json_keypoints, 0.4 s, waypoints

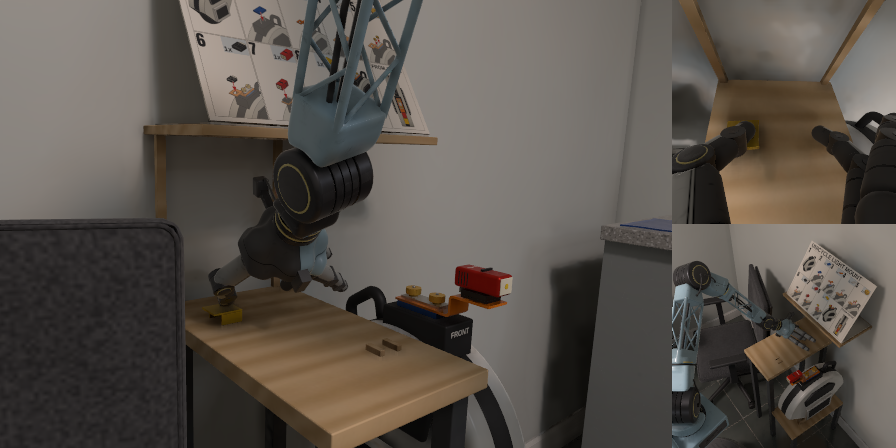R 846 31 845, 68 -34 -65, -36 -93 10, 75, tips 0 -51 176, 30 122 159, 0 48 178, -30 124 157. Base. Camera 307 559 1059, 60 -79 -15, -79 -61 3
{"arm": {"points": [763.6, 71.3, 922.6, 862.8, 75.1, 840.2, 828.6, -13.0, 849.7], "thumb": [0.0, -50.5, 175.9], "index": [30.3, 122.3, 159.2], "middle": [0.0, 47.8, 177.8], "ring": [-30.3, 124.4, 157.0]}, "base": [0.0, 0.0, 0.000]}

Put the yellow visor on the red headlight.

{"arm": {"points": [706.0, 74.5, 920.1, 803.9, 77.3, 836.3, 770.0, -10.3, 847.1], "thumb": [0.0, -50.1, 176.2], "index": [30.3, 125.5, 156.0], "middle": [0.0, 47.8, 177.9], "ring": [-30.3, 124.5, 156.9]}}
